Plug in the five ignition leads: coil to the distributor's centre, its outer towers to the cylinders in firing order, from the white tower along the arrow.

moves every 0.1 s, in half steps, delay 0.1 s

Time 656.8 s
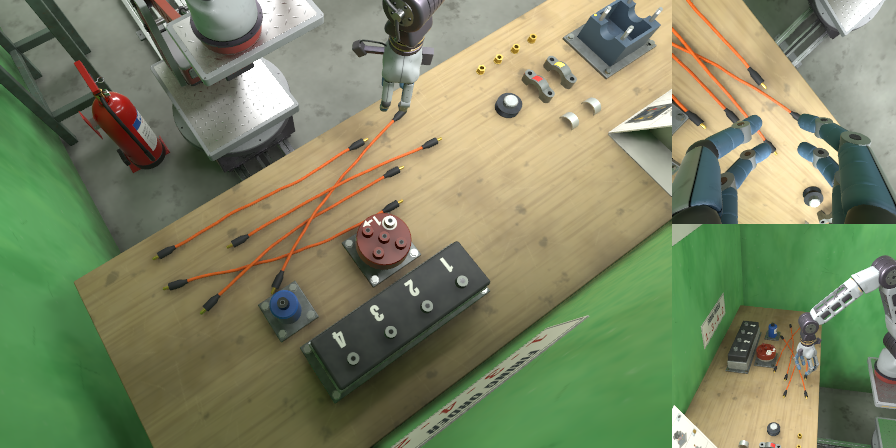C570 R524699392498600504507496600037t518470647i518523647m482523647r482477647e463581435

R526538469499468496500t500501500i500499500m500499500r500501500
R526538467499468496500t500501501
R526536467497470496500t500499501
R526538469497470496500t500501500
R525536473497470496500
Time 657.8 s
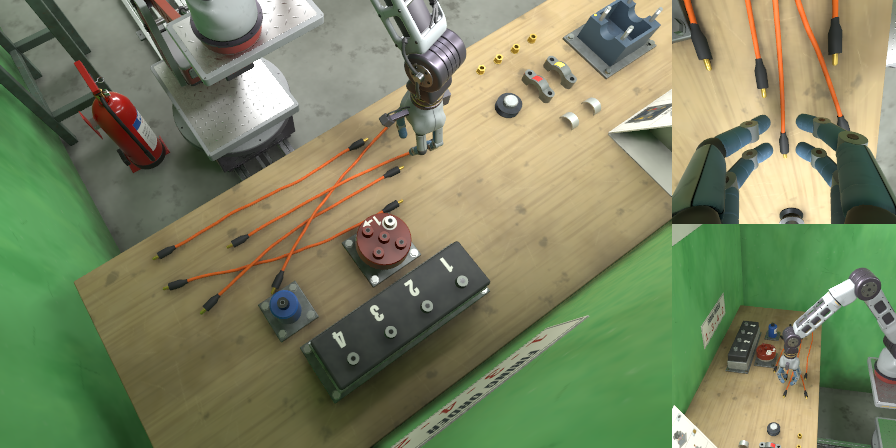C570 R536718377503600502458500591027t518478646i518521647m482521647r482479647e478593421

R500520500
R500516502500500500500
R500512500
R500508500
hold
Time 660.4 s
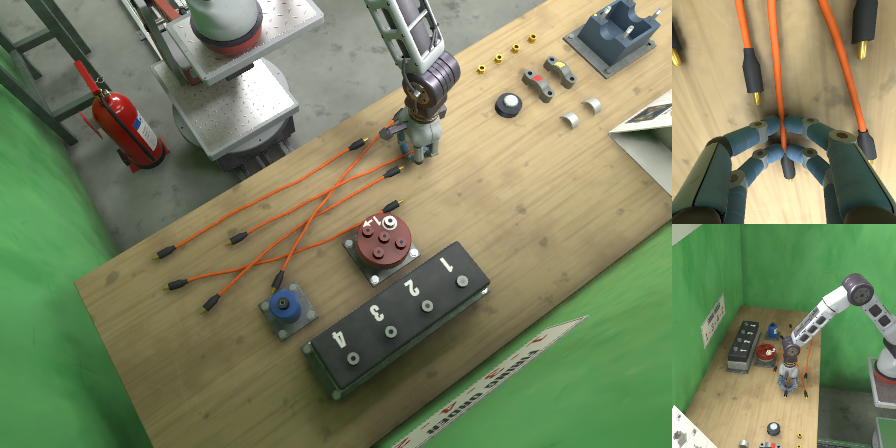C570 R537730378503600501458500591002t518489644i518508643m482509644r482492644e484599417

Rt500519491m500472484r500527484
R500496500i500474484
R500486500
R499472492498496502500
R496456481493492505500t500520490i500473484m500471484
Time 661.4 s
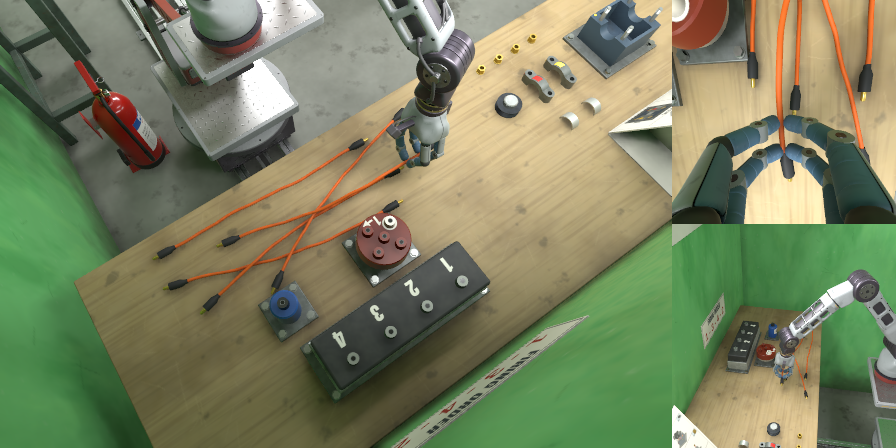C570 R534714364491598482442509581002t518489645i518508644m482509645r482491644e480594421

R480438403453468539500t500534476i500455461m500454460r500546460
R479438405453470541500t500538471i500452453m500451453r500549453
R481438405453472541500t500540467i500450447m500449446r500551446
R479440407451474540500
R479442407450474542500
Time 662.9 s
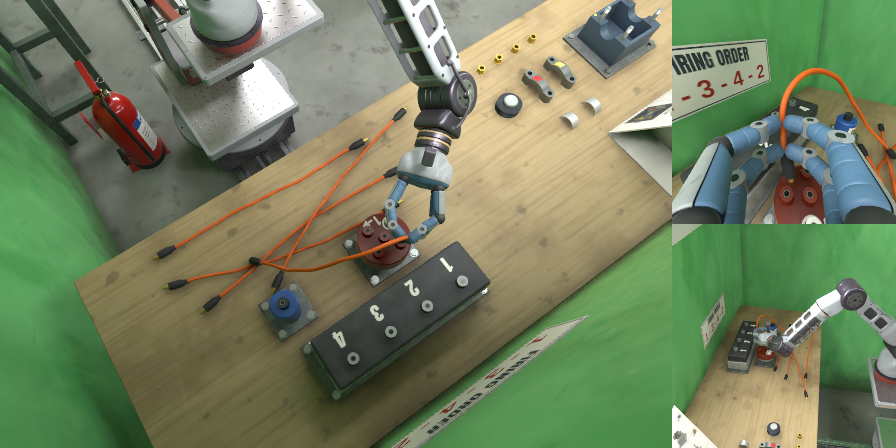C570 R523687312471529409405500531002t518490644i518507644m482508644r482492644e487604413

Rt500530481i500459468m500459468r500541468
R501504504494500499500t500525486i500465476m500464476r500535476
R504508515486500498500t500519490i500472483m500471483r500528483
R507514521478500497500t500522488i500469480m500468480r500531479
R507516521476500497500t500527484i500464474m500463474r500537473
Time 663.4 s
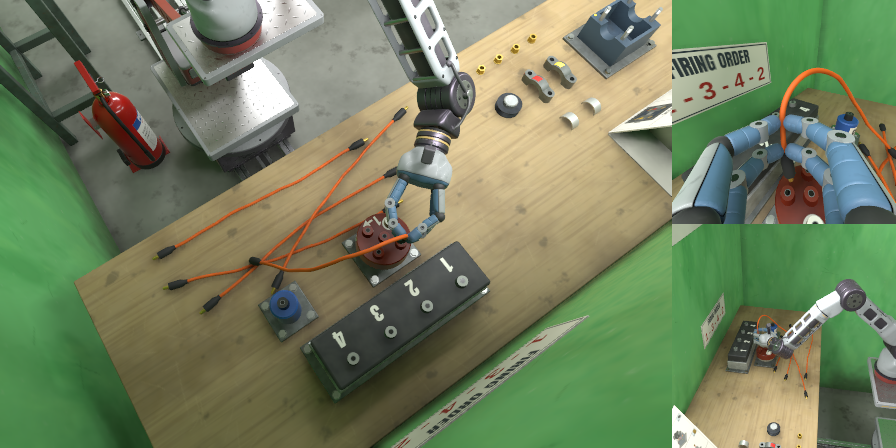C570 R524688314471525408405502531002t518489645i518507644m482508644r482492645e489605413

R506516519476500497500t500531480i500459468m500458467r500542467
R502514518476500497500t500535476i500455461m500454461r500546460
R501514512480500498500t500538471i500452453m500451453r500549452
R501514506488500501500t500541466i500450446m500449446r500551445
R498512500494500501500t500539469i500451450m500450450r500550449
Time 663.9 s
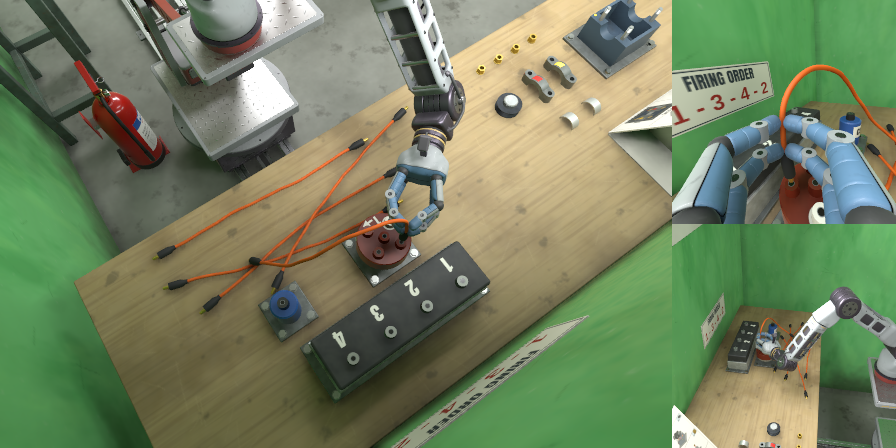C570 R525691318472506404405512529002t518490644i518507644m482508644r482492645e495612412

R499510496t500535475i500454459m500454459r500546458
R499510496t500530481i500459468m500458468r500541467
R500512500t500525486i500465476m500464476r500535475
R500516502t500520490i500472483m500471483r500529482
R500524502t500522488i500469480m500468480r500532479
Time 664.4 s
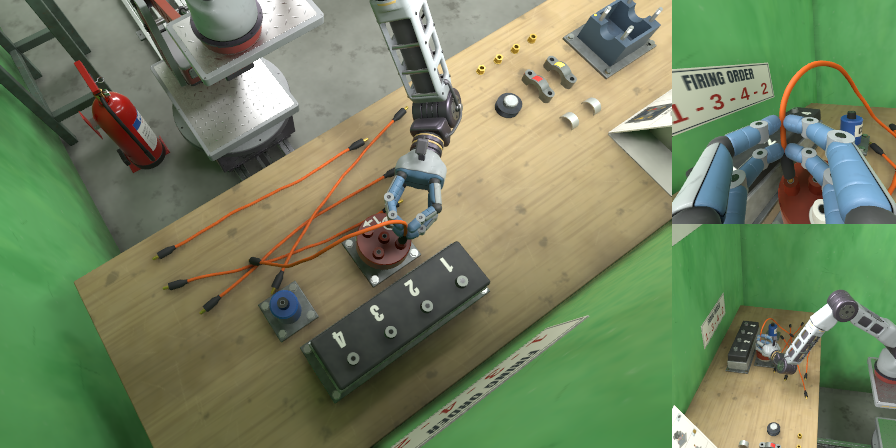C570 R524694318472504404405512529002t518489644i518508644m482508644r482492645e497615411

R500532502t500527484i500464474m500463474r500537473
R502532502t500531480i500459467m500458467r500542466
R502536502502500500500t500535475i500455460m500454460r500546459
R500534502t500538471i500452453m500451453r500549452
R502538502t500541466i500449446m500448445r500551445
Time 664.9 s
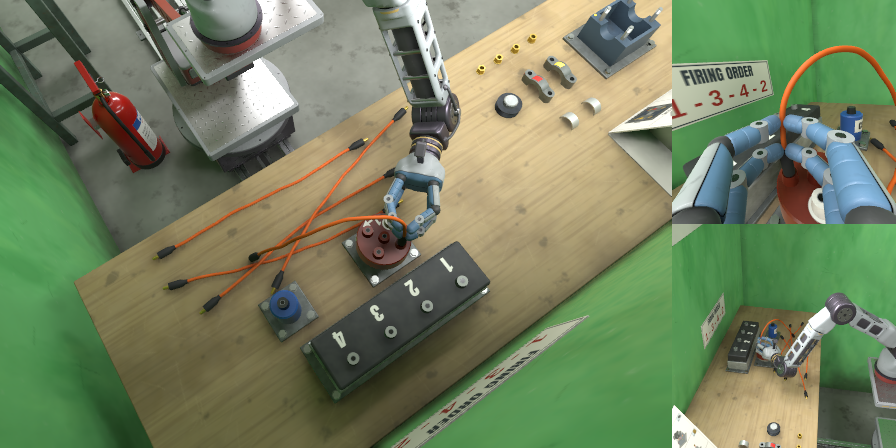C570 R525697319471502404405513529002t518490645i518507644m482508644r482492645e499618410

R502538498
R502540496m500449446
R499540494t500540467
R497538496m500448446
R498538500r500551446
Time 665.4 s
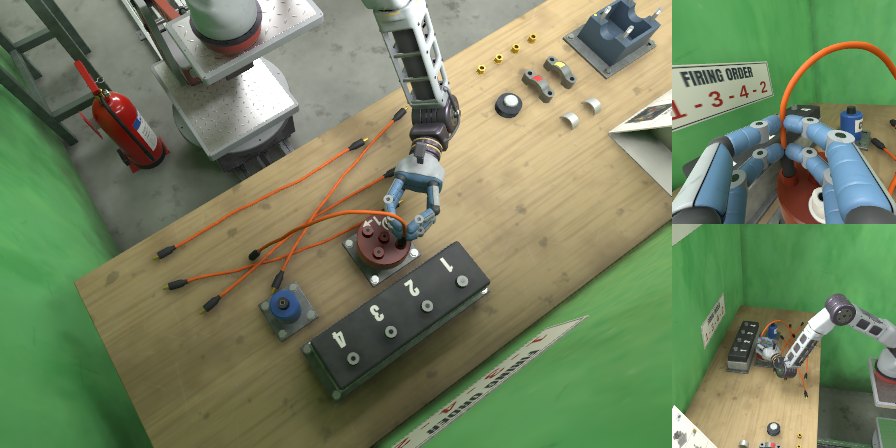C570 R524698319471501404405513529002t518490644i518508644m482509644r482492644e499619409

R498526500
R500506498
R502496498
R502498498
hold
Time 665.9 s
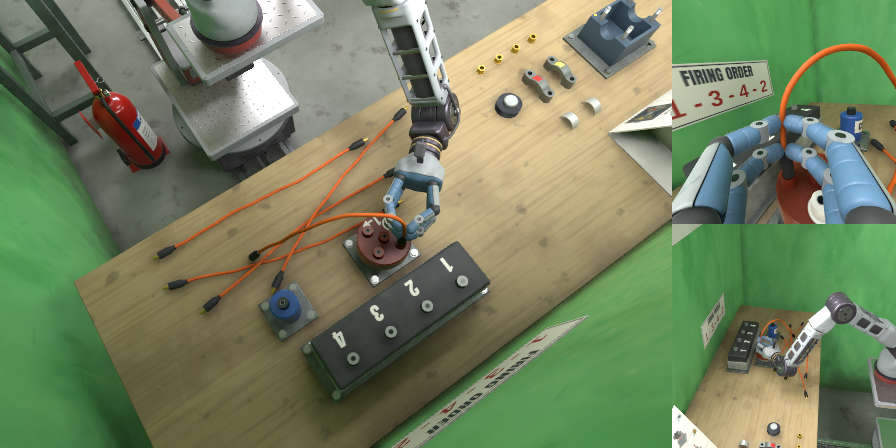C570 R524697318472503404405512529002t518490644i518508644m482508644r482492644e498617410

hold
hold
hold
Rt500536474i500453457m500453457r500547457
Rt500519490i500473484m500473484r500527483
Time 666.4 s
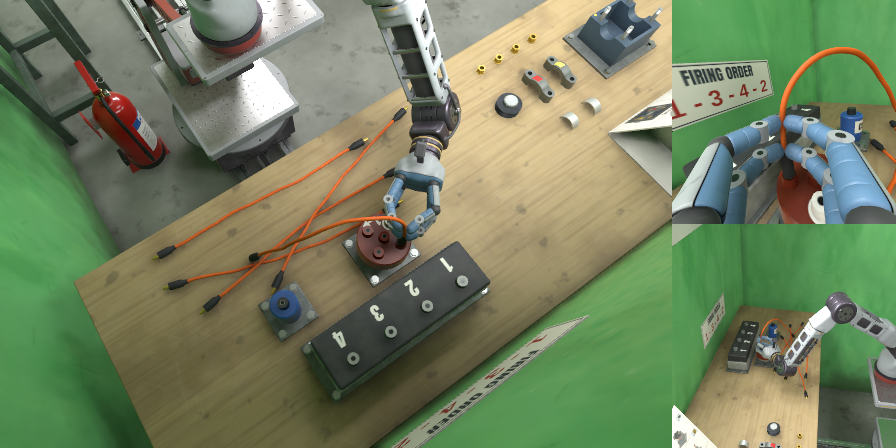C570 R524697318472503404405512529002t518490644i518508644m482508644r482492644e498617410

R500502500t500499501i500501500m500501500r500499500
Rt500494502i500509502m500508502r500491502
Rt500493502i500511502m500510502r500490502
Ri500509502m500510502r500490502
Rt500498501i500503501m500504501r500496501
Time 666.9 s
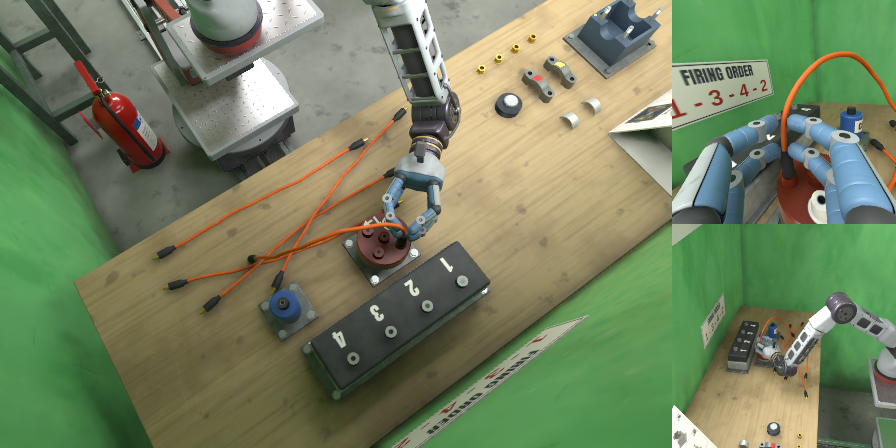C570 R524697318472503404405512529013t518485646i518514646m482514646r482486646e498617410

Rm500500501r500500501
R503498508t500501500m500498500r500502500
R506496519
R504488531500504496500
R497480542503508494500
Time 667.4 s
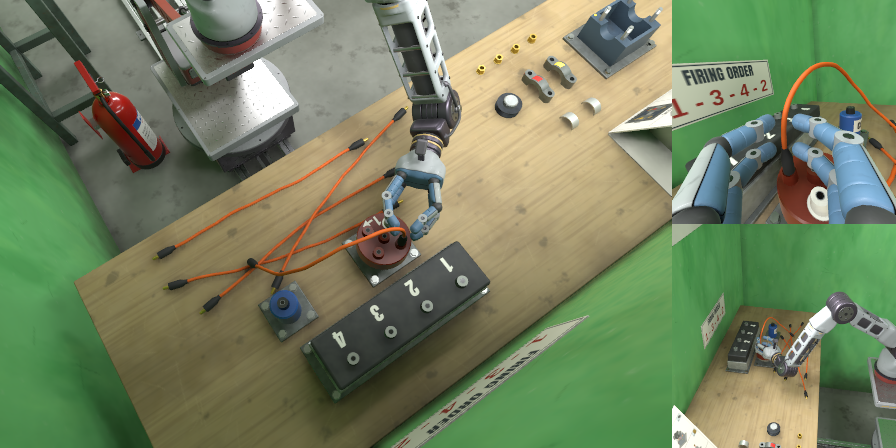C570 R525696320472503404405512529018t518483647i518517647m482517647r482483647e499617411

R474478549506518485500t500496500i500504500m500504500r500496500
R446482550509530473500t500495500i500505500m500505500r500495500
R417492548513544459500m500505500
R402504546514558449500
R396512544511568443500
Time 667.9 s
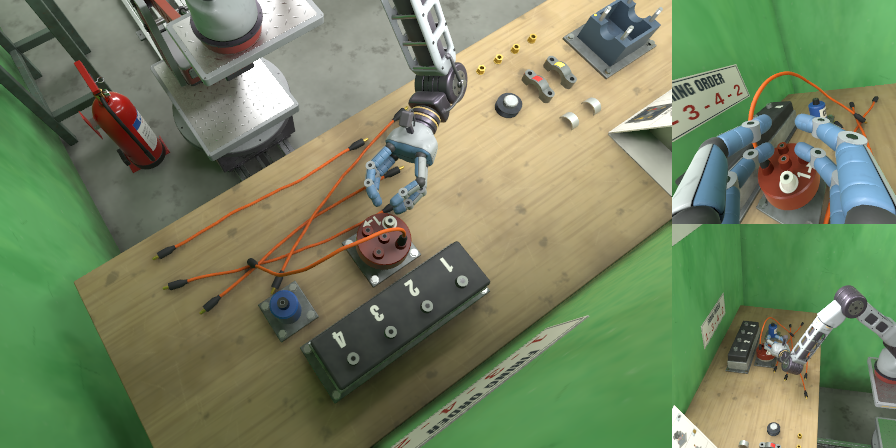C570 R514692333454517413417527549026t518479647i518521647m482521647r482479647e494607419

R399514538509572443500
R406514531507574444500
R412514525505578446500
R421514521500580448500
R428514515500580452500
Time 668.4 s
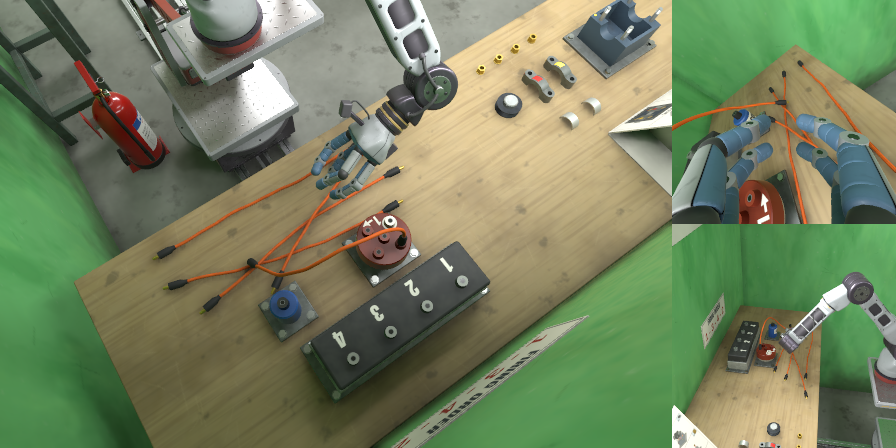C570 R487697344428554456485549586027t518478647i518522647m482522647r482478647e480597416

R432514512499580456500
R437514506499580456500
R443514503499582458500
R448514500501582462500
R452512496500582464500
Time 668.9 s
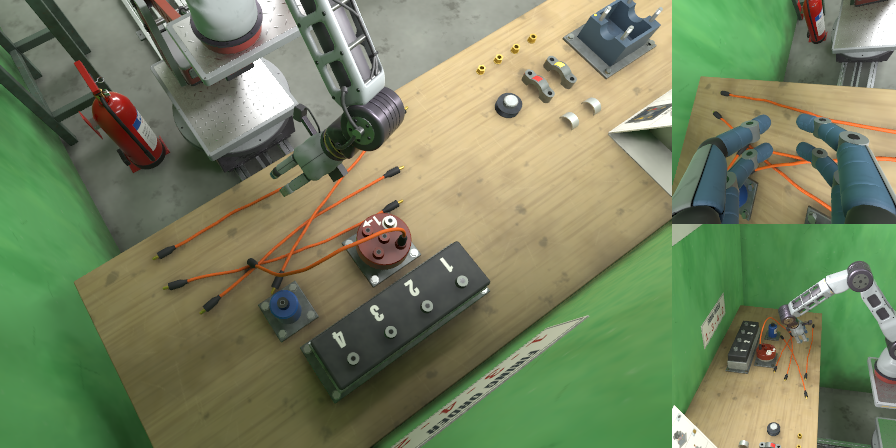C570 R470701348444583506566539565027t518478647i518522647m482522647r482478647e463593407

R455510492500584464500
R458510485502584466500
R460510481504584468500
R462510477504586468500
R463510471506586468500
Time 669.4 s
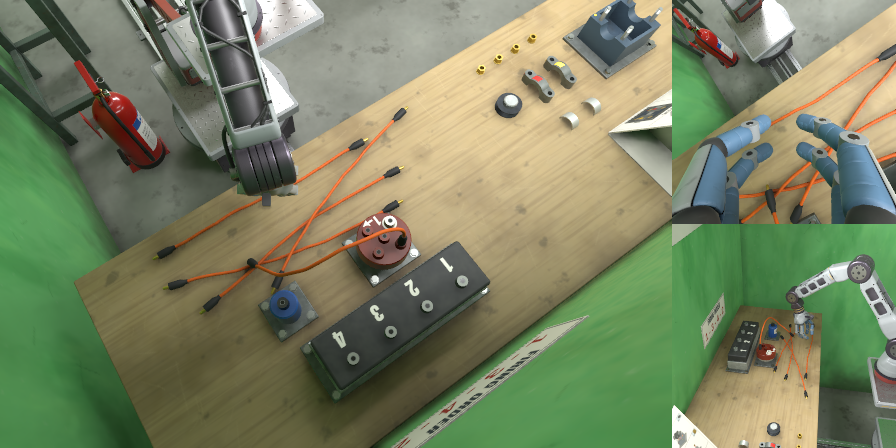C570 R460705346491593535599511496027t518478647i518522647m482522647r482478647e444593399

R466510466508584469500
R468510462510584469500
R469510458512584467500
R470510450514584467500
R471510444516582468500
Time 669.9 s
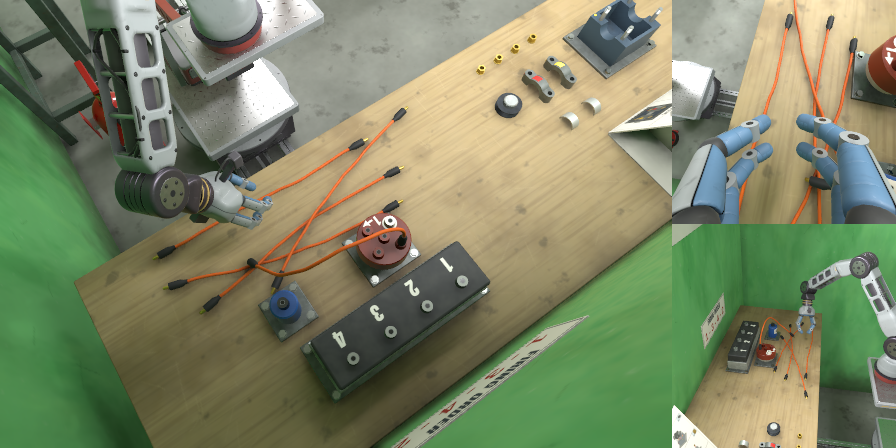C570 R452707336545585527566490425027t518478647i518522647m482522647r482478647e425596393

R473510438518582466500
R479512439518574468500
R487516442516564472500
R499520456511546477500
R512520469506528485500
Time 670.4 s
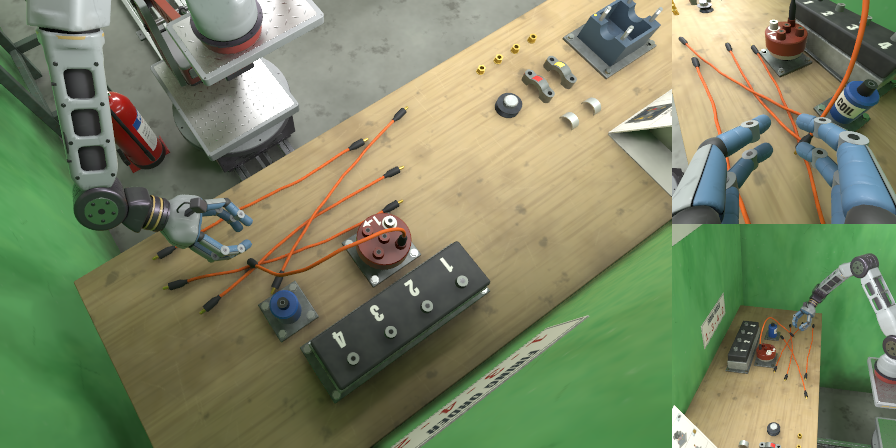C570 R447710319576565496498496400027t518478647i518522647m482522647r482478647e412602387

R516518484503514494500
R515514494
R510508499500502500500
hold
R502500500
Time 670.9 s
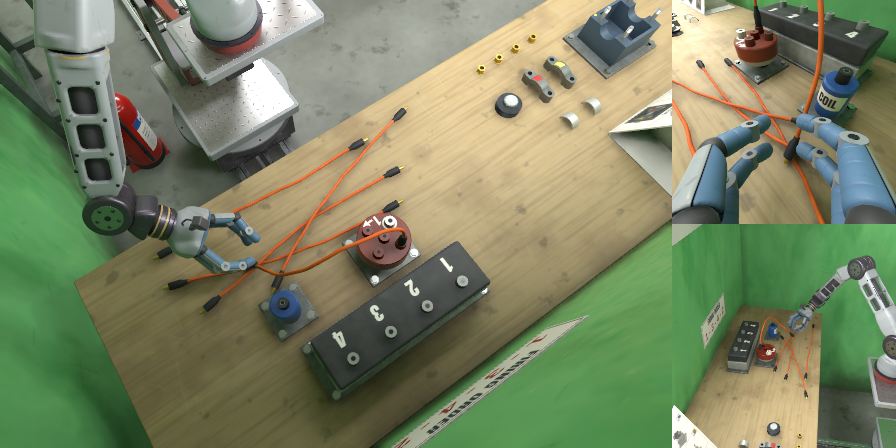C570 R450714314579560487484500401027t518478647i518522647m482522647r482478647e412605384

hold
hold
R502500498502510502500
R505500495501528504500
R507498491503544508500
R508500487505554511500
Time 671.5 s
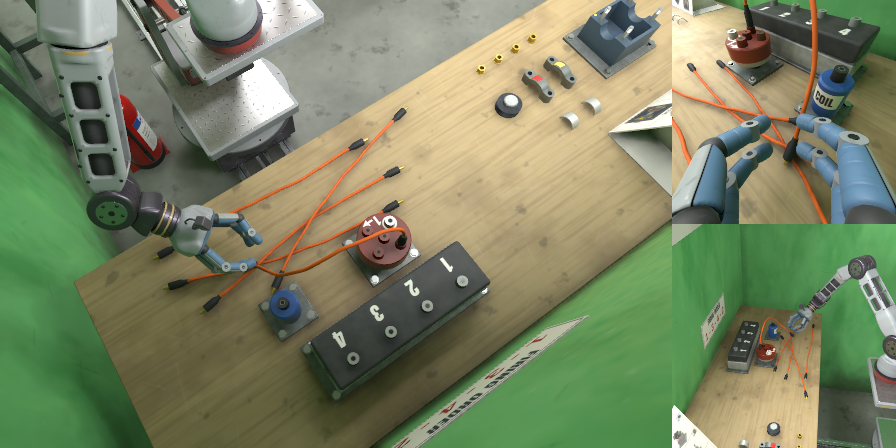C570 R451714313576562480475500403027t518478647i518522647m482522647r482478647e414603386

R509504489505548509500
R509508489503536506500t500502500i500499500m500499500r500501500
R511512489501522504500t500505500i500496500m500496500r500505500
R514516488i500495500m500495500
R513516490t500502499i500498499m500498499r500502499
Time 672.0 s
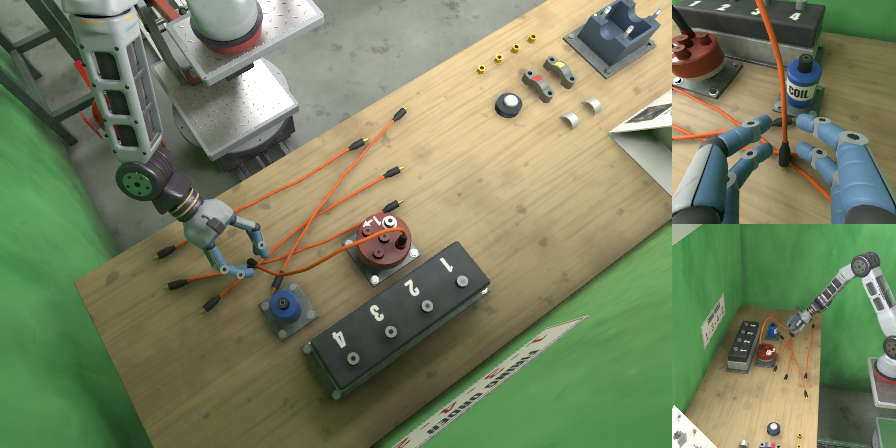C570 R453715309560567457441500419024t518480647i518521647m482521647r482480647e420597392

R513514492t500511496i500485495m500485495r500515494
R509508495t500503500i500498500m500498500r500503500
Rt500503501i500498501m500498501r500502501
Rt500501502i500500503m500500503r500499503
Rt500504501r500503501
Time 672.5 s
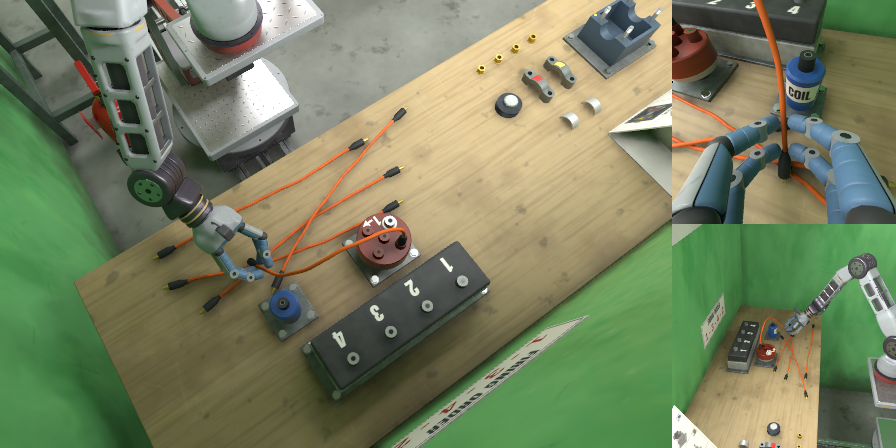C570 R456718308560568457441500419010t518487646i518513646m482513646r482488646e422599389

Rt500505500i500496500m500496500r500504500
Rt500505500i500494500m500494500r500505500
Rt500506500m500494500r500505500
Rt500507499i500493499m500494499r500506500
Rt500504499m500492499r500507499
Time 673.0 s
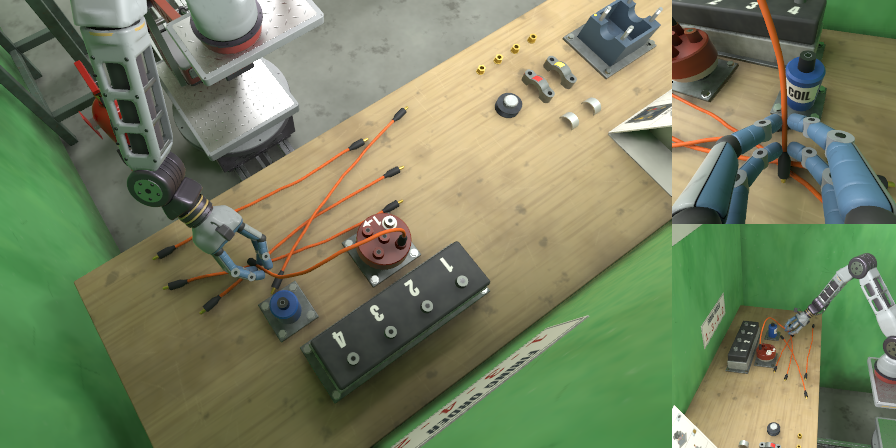C570 R456718308560568457441500419004t518491648i518512648m482511648r482490648e422599389

Rt500503498i500495498m500493498r500509498
Rt500522488i500471484m500471484r500528484
Rt500538473i500450460m500451459r500548459
Rt500549455i500441433m500442431r500557431
Rt500548456r500557433
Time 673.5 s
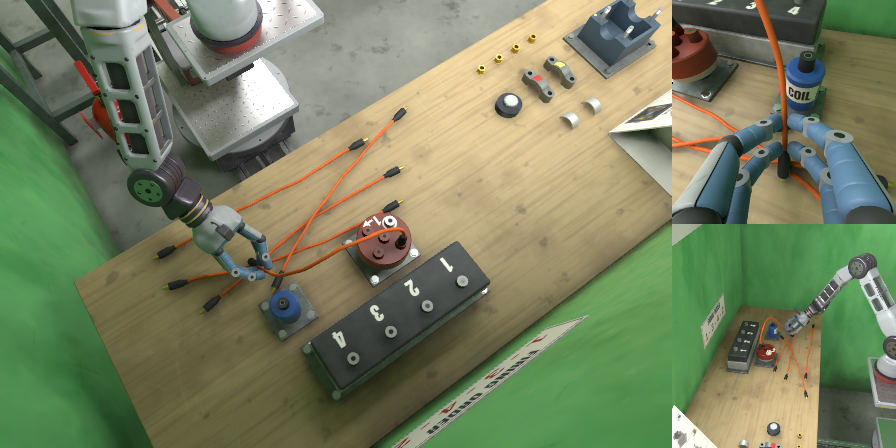C570 R456718308560568457441500419003t518492648i518511648m482510649r482491648e422599390

Ri500441434m500442434
Rt500547458i500441435r500556436
Rm500442436
Ri500442437
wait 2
R500492500
R502480498
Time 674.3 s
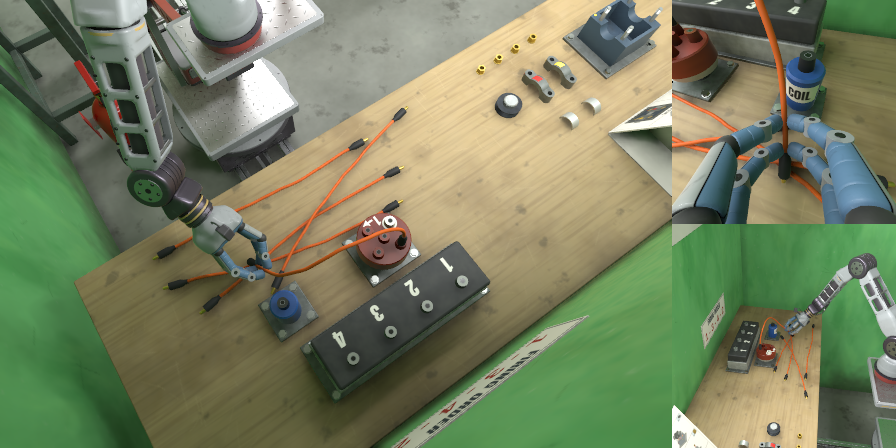C570 R456718308560568457441500419003t519492646i518511647m482511647r482493647e422599389

R513466496500498496500
R528456489499494492500
R553448480500488486500
R574446473500482480500
R591450467501478474500
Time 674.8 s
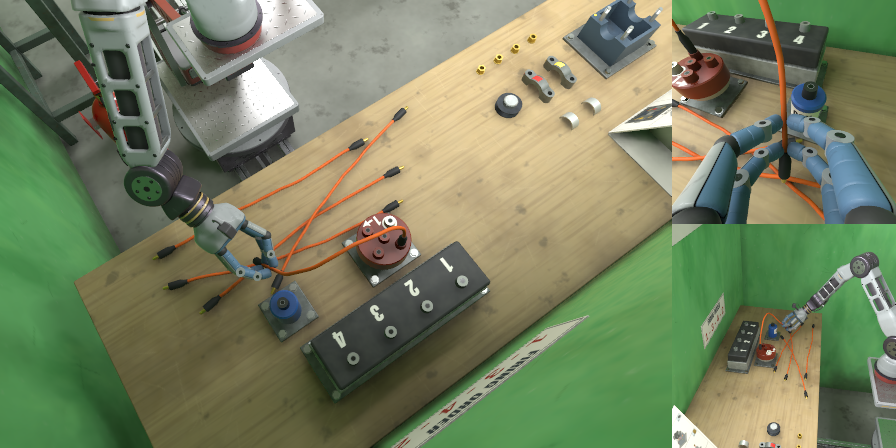C570 R462709305565564459445503417003t519492646i518511647m482511647r482493647e424597392

R603450464501474472500
R609452463501470474500
R609450463499468476500
R610450461499466476500
R610452461497466477500
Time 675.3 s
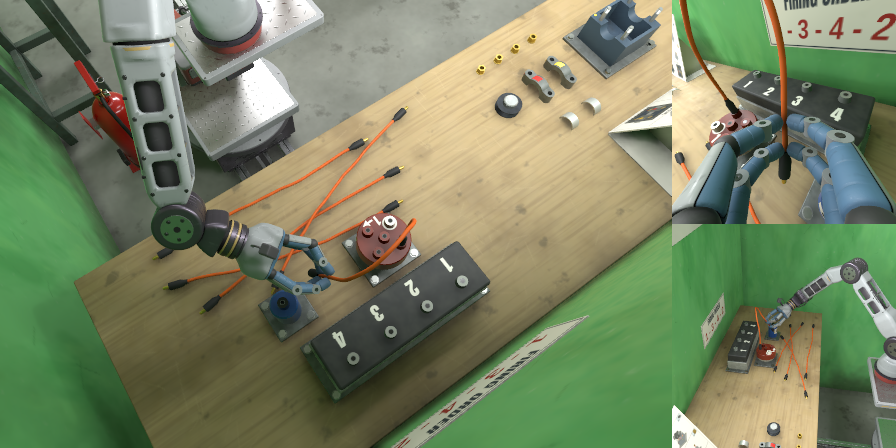C570 R490695297586547479469515406003t519492646i518511647m482511647r482493646e432606383

R607454463494464481500
R605452465492464483500
R601456466488464486500
R592462471483468488500
R579474481483474490500
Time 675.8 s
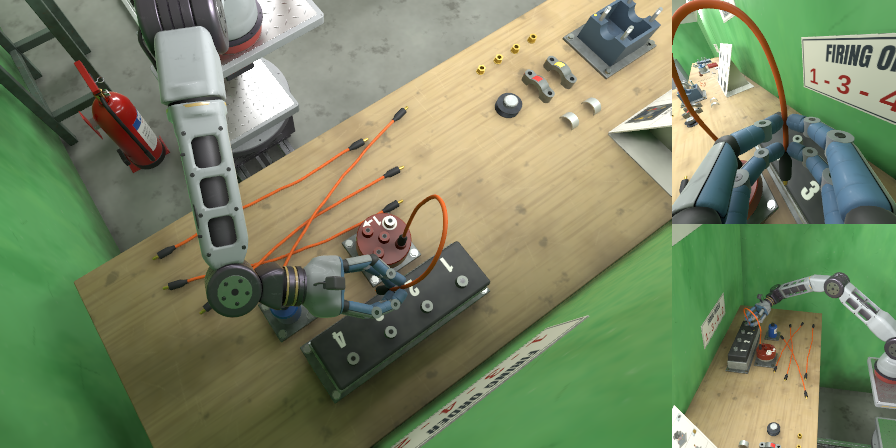C570 R519682288594532509505512401003t519492646i518511647m482511647r482493646e444627369

R566488490487480494500
R553504496490488497500
R540516501494494497500
R528516501
R518516500498500498500
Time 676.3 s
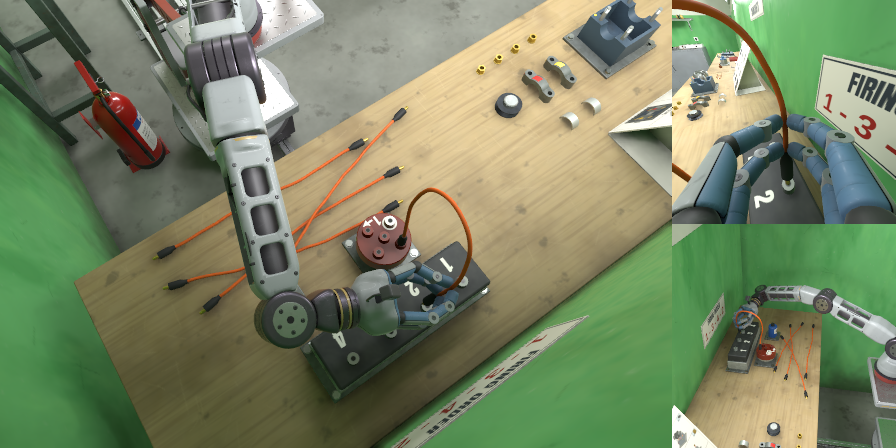C570 R536680287593530521522501402003t519492646i518511647m482511647r482493646e453646363

hold
R502502500
hold
hold
hold
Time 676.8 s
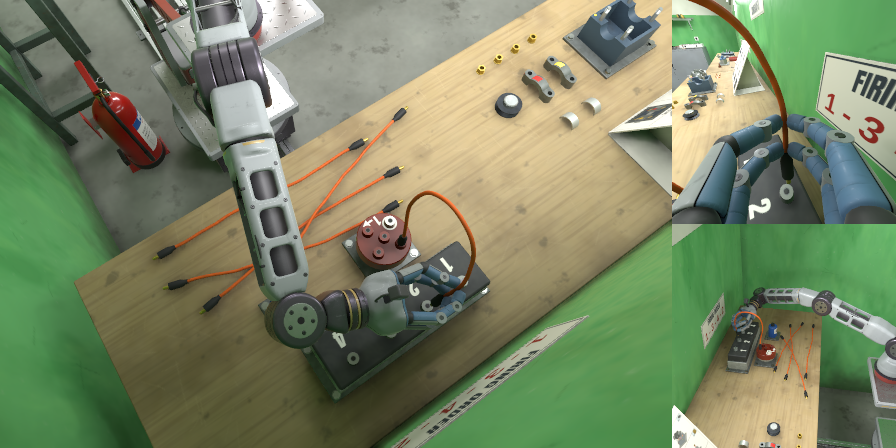C570 R538682287593529521522500402003t519492646i518511647m482511647r482493646e455648363

hold
hold
hold
hold
hold
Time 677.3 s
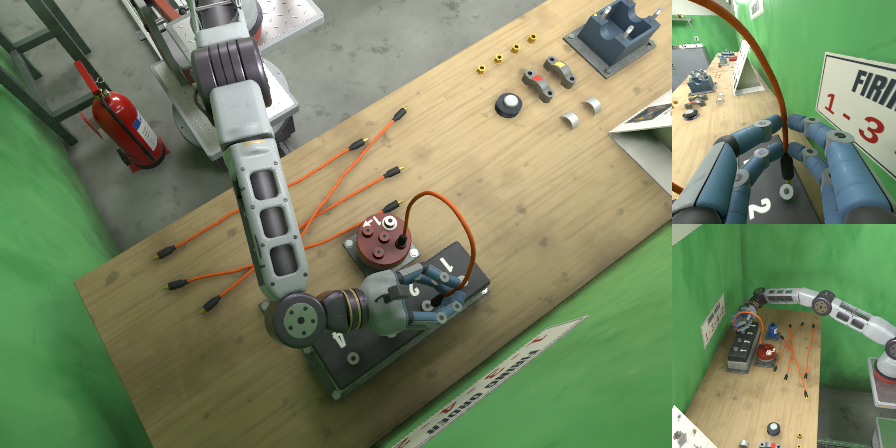C570 R538682287593529521522500402003t519492646i518511647m482511647r482493646e454648363

R492506499503500492500
R482512498506502483500
R478516495509502479500
R482512496509500479500
R486514496508498481500
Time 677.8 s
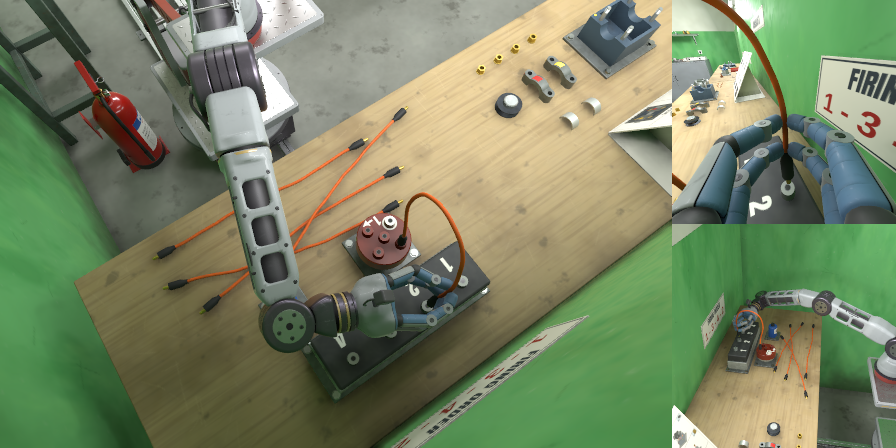C570 R535683286596519521521502402003t519492646i518511647m482511647r482493646e452650362

R488512497508500481500
R492512497506500487500
R498512500503500492500
R502510500
R504512500
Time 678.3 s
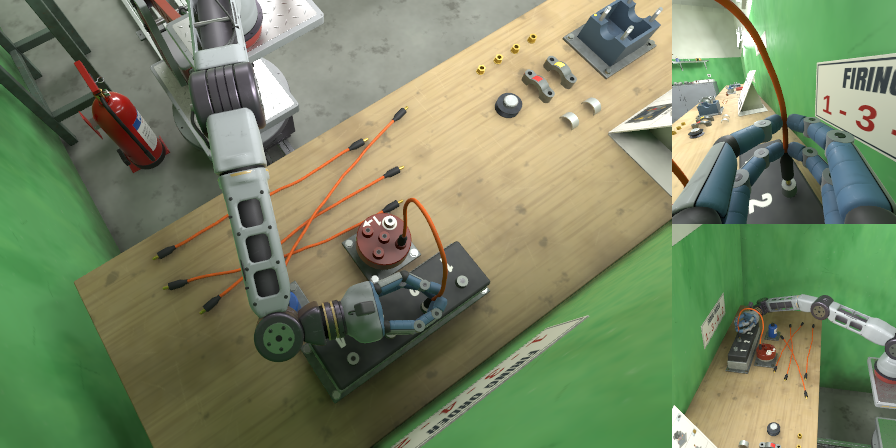C570 R533686285597504522522504403003t519492646i518511647m482511647r482493646e451658360

R502512500
R498514500
R494520499
R494530499
R496534500
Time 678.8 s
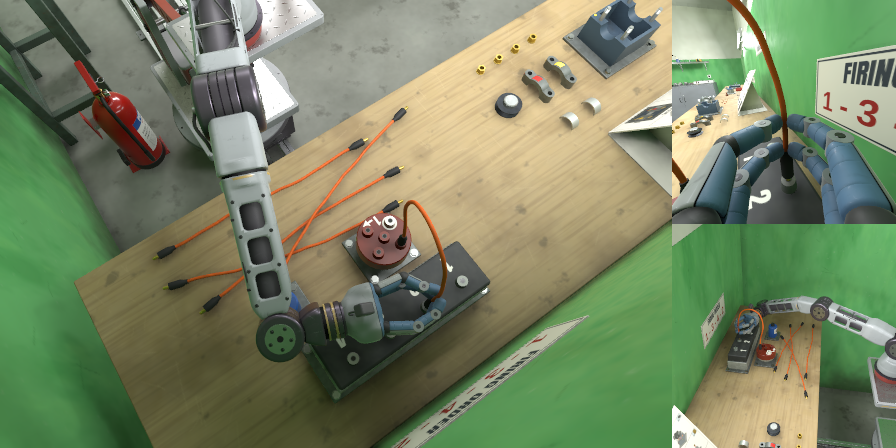C570 R533689285597503522522504403003t519492646i518511647m482511647r482493646e451660360

R496538500
R496544500
R496542500
R498544502
R500546504
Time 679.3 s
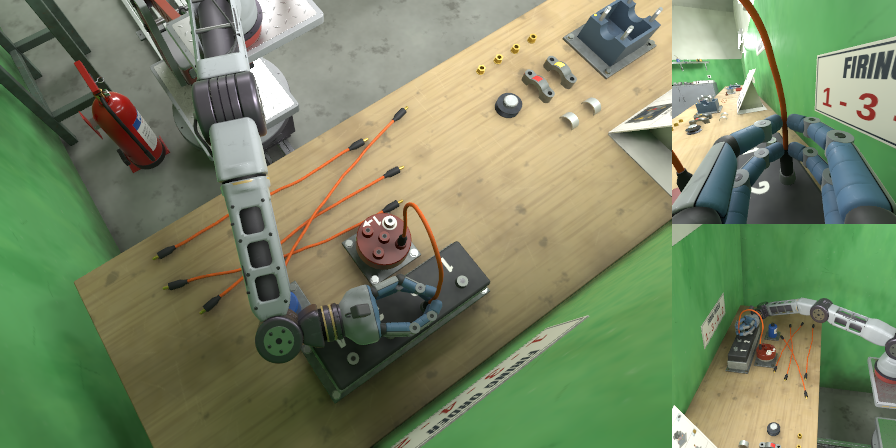C570 R532692285598502522522503402003t519492646i518511647m482511647r482493646e451663359

R504546502
R506546501
R502546498
R499542496
R500520498
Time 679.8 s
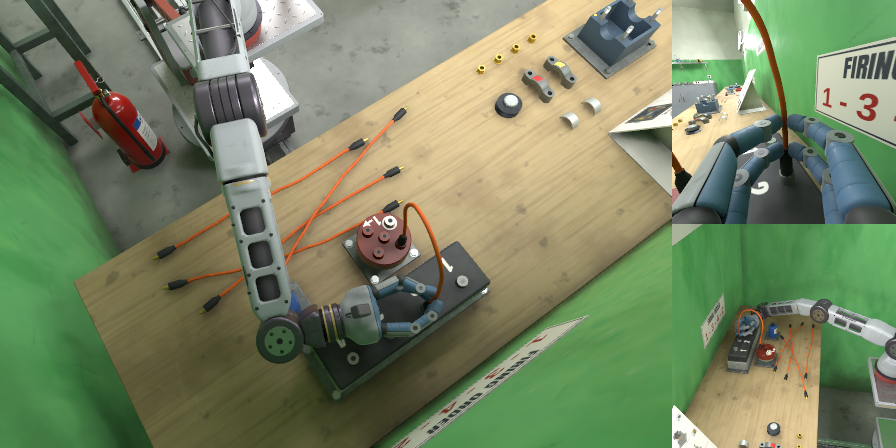C570 R533692285598501522522502402003t519492646i518511647m482511647r482493646e451664359

R500500502
R500498502
R500500502502500502500r500555437
hold
hold
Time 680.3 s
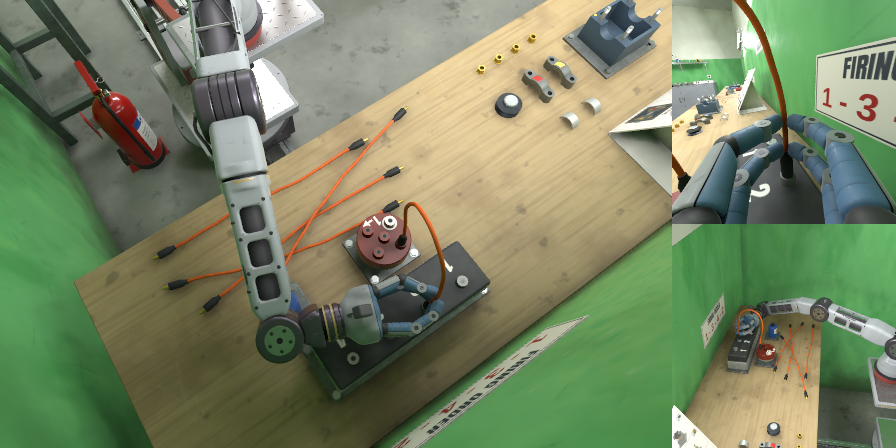C570 R533691285597503522522504403003t519492646i518511647m482511647r482493646e451661359

Rt500547460i500442438m500442437r500555438
Rt500538473i500450457m500449457r500547458
Rt500514492i500477487m500476487r500520488
Rt500494500i500502499m500502499r500494499
Rt500491500i500506500m500506499r500490500
Rt500491500i500508500m500506499r500490500
R500502500t500494501m500506500
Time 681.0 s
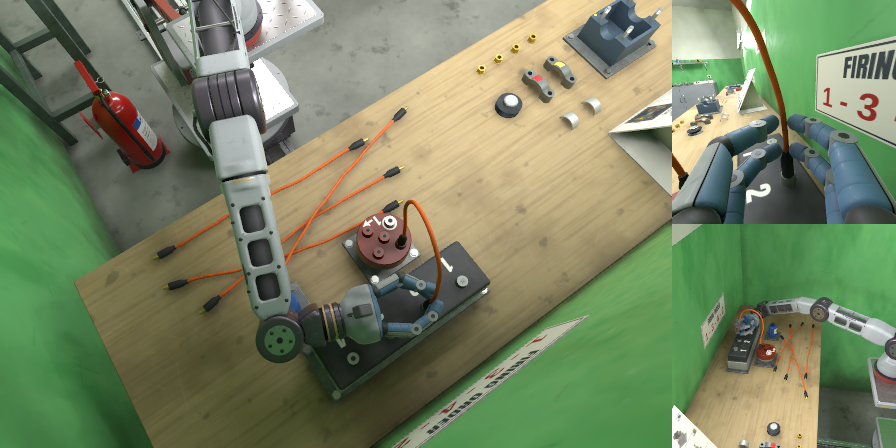C570 R533691285597503522522505403012t519485646i518513646m482514646r482487646e451661359

Rt500499500i500502500m500502500r500498500
R498500500
R488498497m500499500
R478494495t500501500
R466486496498500502500
